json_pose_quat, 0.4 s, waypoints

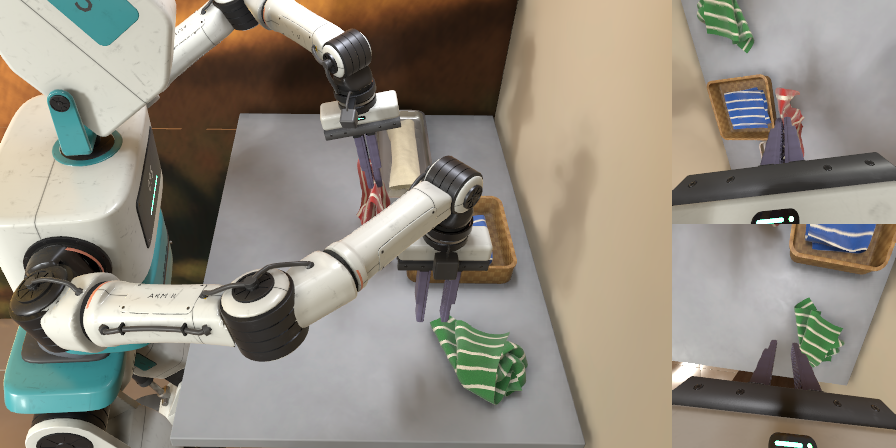R 577 -192 132, -1 -1 -100, 99 -10 0, 27. L 524 86 179, 20 -2 -98, -98 8 -20, 3. Base. Camera 357 -829 938, 8 72 -68, 99 -10 0
{"right": {"position": [0.577, -0.192, 0.132], "rotation": [0.000, 0.743, 0.669, -0.004], "gripper": 0.027}, "left": {"position": [0.524, 0.086, 0.179], "rotation": [0.069, -0.673, 0.732, -0.077], "gripper": 0.003}, "base": [0.000, 0.000, 0.000]}

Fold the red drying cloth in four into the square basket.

{"left": {"position": [0.526, 0.086, 0.180], "rotation": [0.070, -0.671, 0.734, -0.077], "gripper": 0.000}}
